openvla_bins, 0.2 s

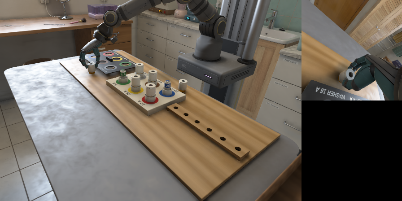R -263 -156 930, -5 86 51, -94 13 -30, 28, tips 13 18 104, 20 59 105, 6 59 105. Base. Camera 408, 4 -86 -52

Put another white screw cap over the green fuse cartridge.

128 128 128 128 126 127 40 128 128 128 128 127 128 128 128 128 128 128 128
